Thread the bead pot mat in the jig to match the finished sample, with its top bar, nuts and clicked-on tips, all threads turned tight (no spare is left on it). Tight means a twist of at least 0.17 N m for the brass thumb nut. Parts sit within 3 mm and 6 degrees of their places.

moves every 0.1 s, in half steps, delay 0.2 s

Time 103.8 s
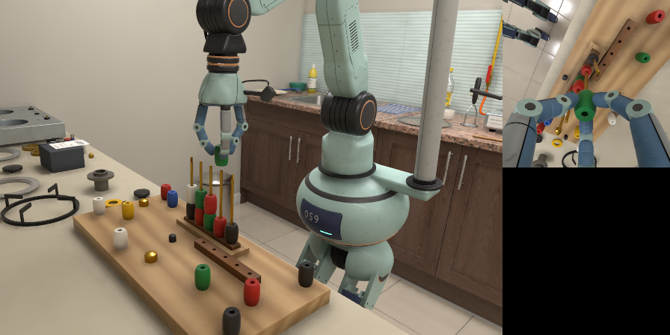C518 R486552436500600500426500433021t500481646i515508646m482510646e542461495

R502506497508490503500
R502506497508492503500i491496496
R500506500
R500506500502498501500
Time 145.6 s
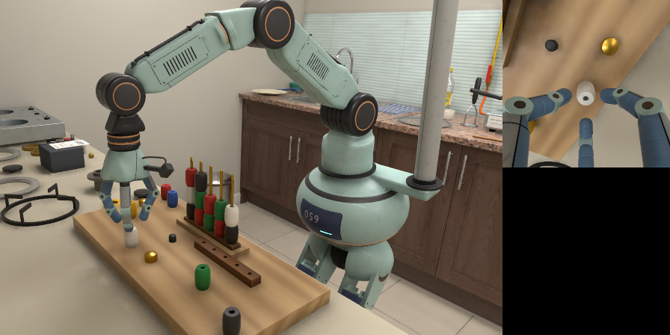C518 R440589430500600500426500433041t500471646i524514647m475514646e505494476

R500524500t500504500i496498500m504498500
R500512500t500504500i496498500m504498500
R500504500t500504500m504498500
Rt500504500i496498500m504498500
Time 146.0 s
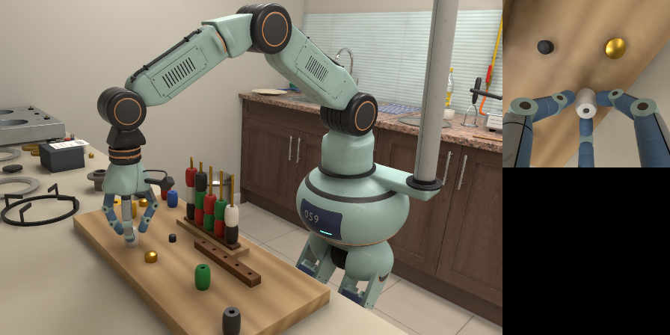C518 R440596430500600500426500433029t500477646i519511646m480511646e504496475

Rt500502500i501500500m499500500
Rt500503499i495497498m505497498
R500498500t500507497i490494495m510494495
R502482501t500510495i486492492m514491492
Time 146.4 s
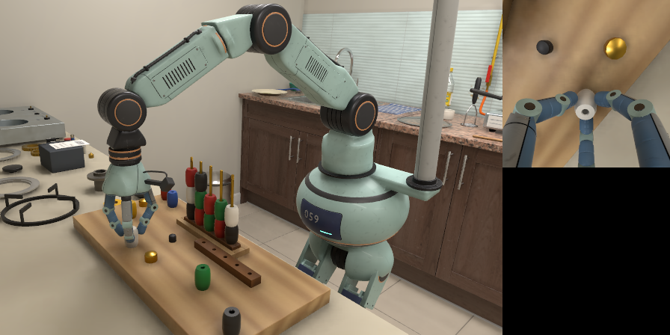C518 R440596430500600500426500433025t500480647i517510647m482511647e504496475

R506462502i487492493m513492493
R527442507
R551430515i488493494m512493494
R566424519
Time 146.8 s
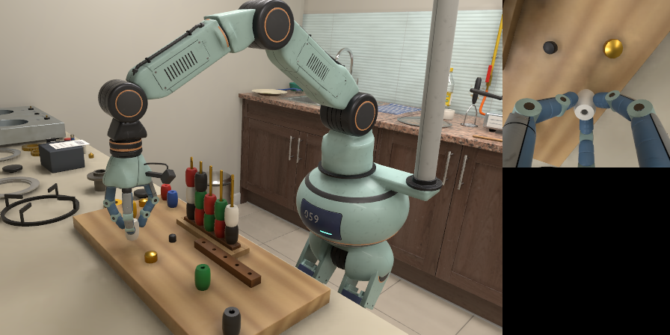C518 R441591431500600500426500433022t500480646i515509646m484510646e505494476

R570424520
R570424520
R569424521
R567426520
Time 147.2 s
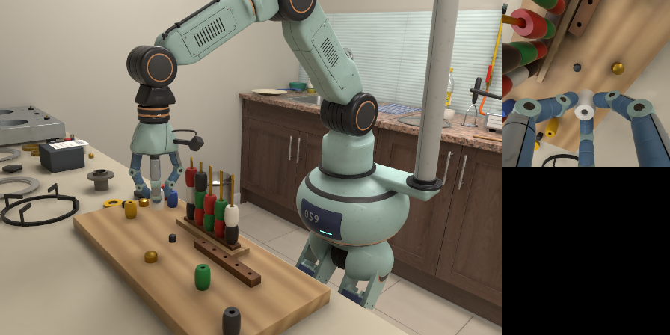C518 R455574435499600500426499433022t500480646i516509646m484510646e517479482

R569426518
R569428518
R566434519
R551464515
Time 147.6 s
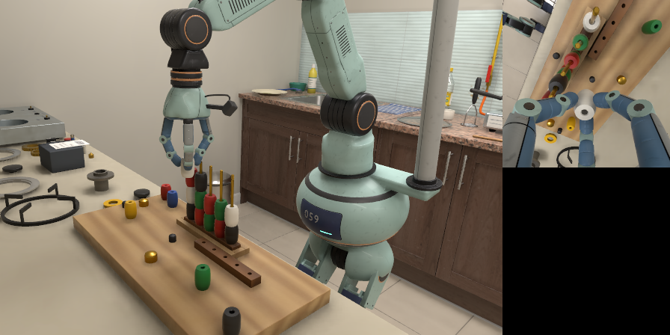C518 R470558440499600500426499433022t500480646i516509646m484510646e531467491

R531496508
R513506502
R503504500
hold
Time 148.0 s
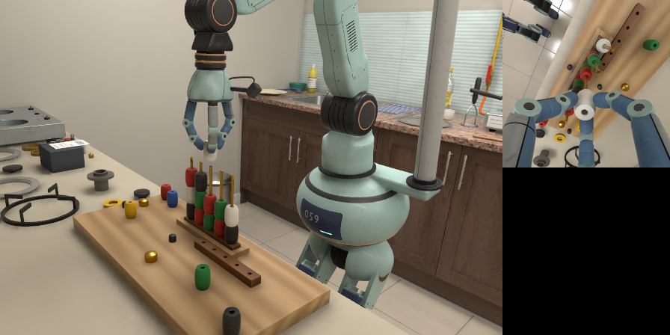C518 R480552443500600500426500433022t500480646i516509646m484510646e540461497

Rm511492494
hold
R500502500501494498500
R498504499502490497500
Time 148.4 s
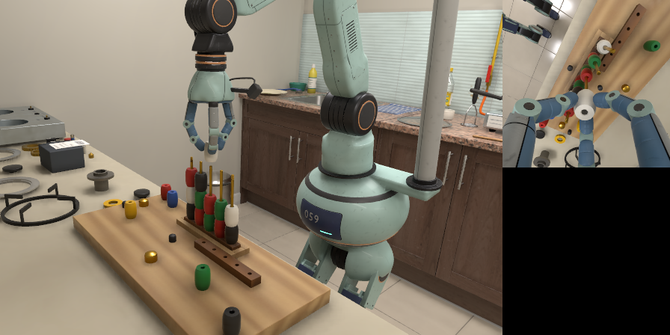C518 R480552443500600500426500433022t500480646i515509646m484510646e540461497

R500504497504488498500
R500504497504486498500
R500502497504488498500
R498504499502490497500
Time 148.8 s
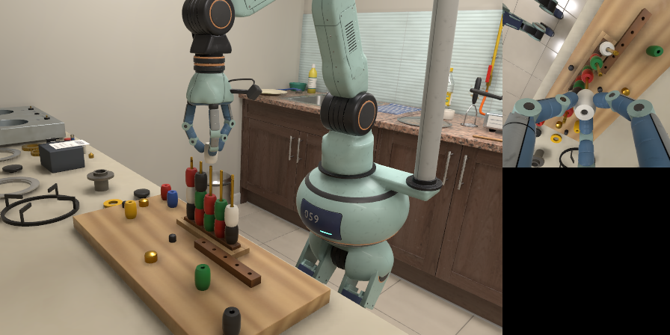C518 R480553442502600502431503427022t500480646i515509646m484510646e539462496

R500504500501494498500
R500506500
R502512501
R502524501
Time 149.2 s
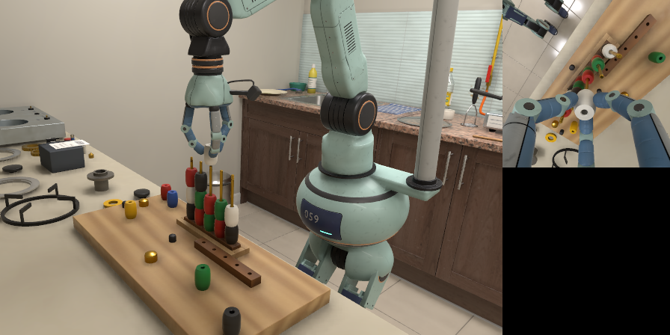C518 R480554442503600504436505423022t500480646i515509646m484510646e538462495

R500540500
R500554500
R500554500
R500544500i489492494
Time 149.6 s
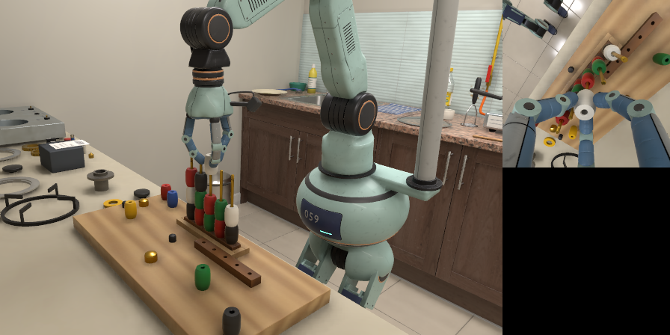C518 R480561442503600504436505423022t500480646i515509646m484509646e537463494

R500524500
R500508500
hold
hold
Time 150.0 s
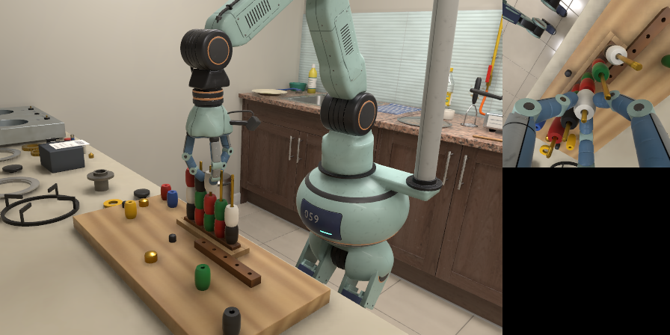C518 R480568442503600504436505423022t500480646i516509646m484509646e534465491

R500496500t500508497i492494496m508494496
R500488500t500503499i497498499m503498499
R500462500t500499500i501501500m499501500
R501436496t500497500i503502500m497502500
R505430476t500495500i504502500m496502500
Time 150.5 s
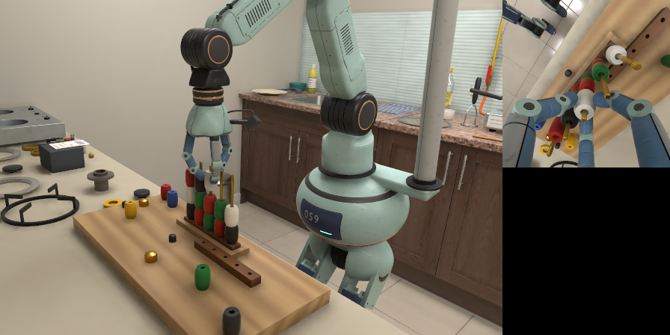C518 R480567442503600504436505423022t500480646i516509646m483510646e534465491

R510444450t500492500i507504500m493504500
R514486424500504500500t500495500
R519524407499506502500m496502500
R520544403499506502500
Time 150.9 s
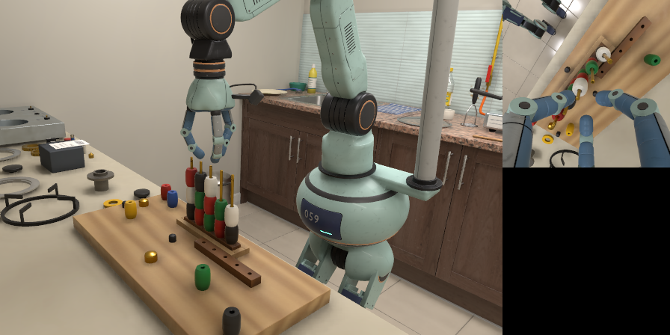C518 R481554437502600504436504423033t500474646i520511646m479512646e537463492

R519548404497506500500
R520550403497506500500
R520550405497506500500
R520550405496506502500
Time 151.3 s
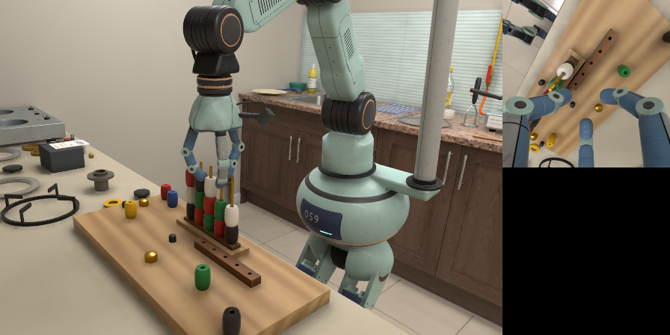C518 R485561416502600504432504426040t500472646i524514646m475514646e533471480

R520550405496504502500
R521552404496504502500
R520552403497506500500
R519552404497506500500
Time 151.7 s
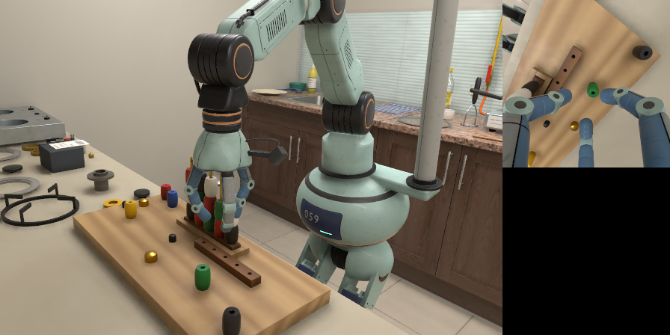C518 R490572396501600502429502429040t500472646i524514646m475514646e531482465

R519554410496506502500
R514550434
R508544459
R503526480
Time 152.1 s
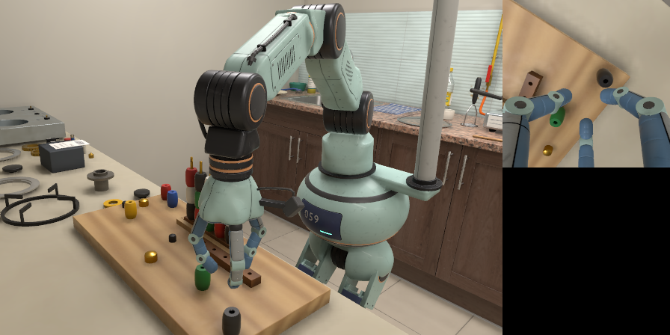C518 R495583375501600501426501432040t500472646i524514646m475514646e530499450

hold
R500502500
hold
hold
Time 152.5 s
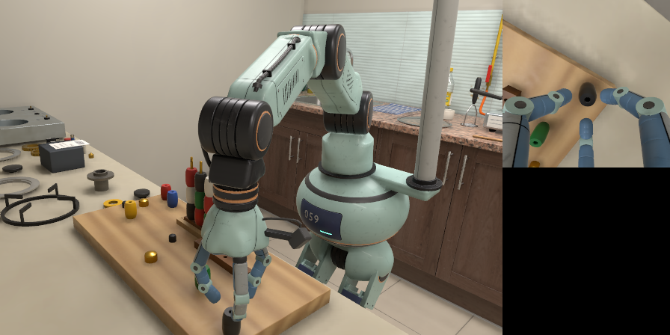C518 R496589369500600500426500433040t500472646i524514646m475514646e530506446

hold
R498518499t500504500i497498500m503498500
R497534498
R497534498t500504500i497498500m503498500
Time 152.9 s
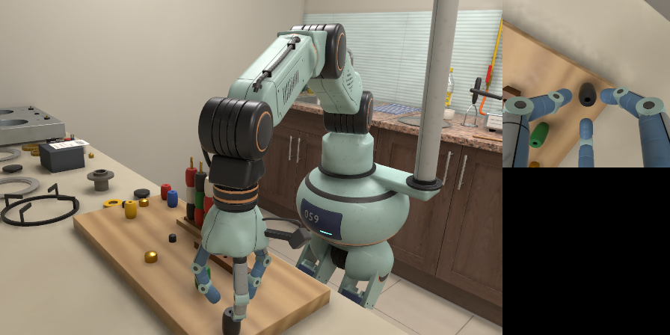C518 R496589369500600500426500433040t500472646i524514646m475514646e530506446

R498522499t500504500i496498500m504498500
R499514502t500504500
Rt500504500i496498500m504498500
Rt500504500i496498500m504498500
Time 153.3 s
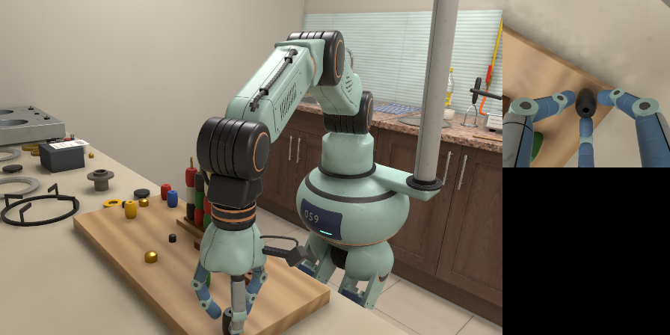C518 R495596369500600500426500433030t500477646i520511646m479512646e529509445

Rt500504500
Rt500501500i499500500m501500500
R500498500t500504498i494497497m505497497
R500484500t500508496i489493494m511494494
R500466507t500510495i486492493m513492493
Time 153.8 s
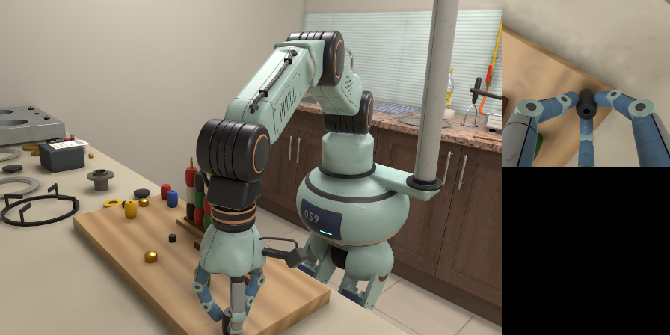C518 R495596369500600500426500433025t500481647i518511647m482511647e529510445

R497450535i487492493
R491442563
R489442579
R490444584
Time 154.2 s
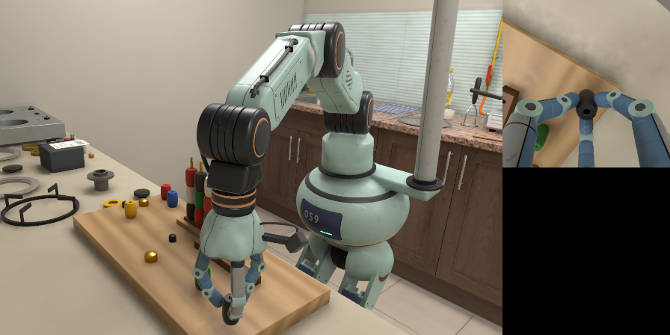C518 R495590372500600500426500433022t500482646i517510646m483510645e530503448

R490444584
R489444582
R488446583
R490446584
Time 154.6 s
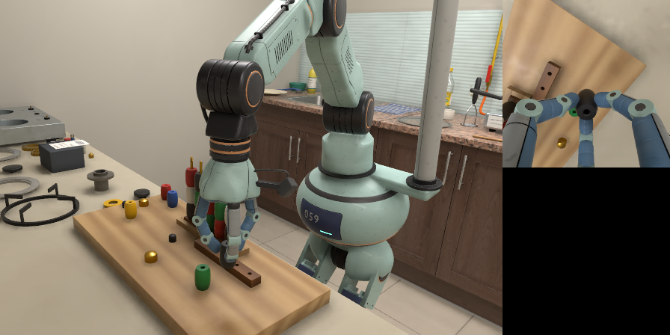C518 R492577390500600499426499433022t500482646i517510646m483510645e531485462

R490444584
R490444584
R489446582
R488446583
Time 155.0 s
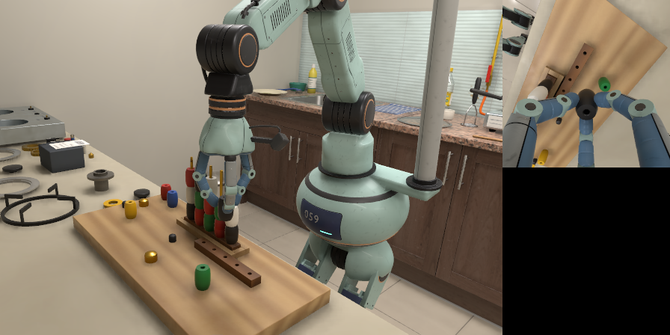C518 R490565408500600499426499433022t500482646i517510646m483510645e534472476

R489448586
R489454582
R492480558
R495506534
